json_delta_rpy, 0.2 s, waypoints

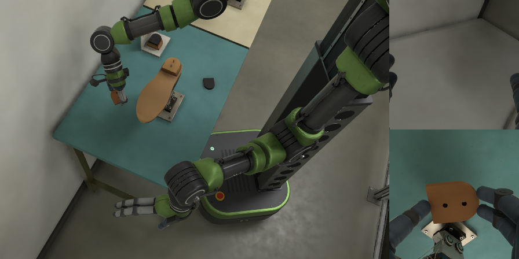R 609 -101 163, 1 -2 -100, 36 -93 2, 51, tips 0 -35 145, 12 33 146, -12 33 146. L 554 389 337, 67 1 -74, -72 22 -65, 126, tips 0 75 145, 12 -74 147, -12 -74 147. Base. Camera 550 600 1293, -16 -43 -89, -99 13 11

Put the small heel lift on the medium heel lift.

{"right": {"position": {"x": -4.2, "y": -5.0, "z": 5.0}, "rotation": {"roll": 1.0, "pitch": 0.4, "yaw": -1.5}, "grip": 0.29, "thumb": {"thumb_x": 0.0, "thumb_y": 4.3, "thumb_z": -0.6}, "index": {"index_x": 0.0, "index_y": -3.1, "index_z": -0.5}, "middle": {"middle_x": 0.0, "middle_y": -3.0, "middle_z": -0.4}}, "left": {"position": {"x": -0.2, "y": 0.0, "z": 0.4}}}
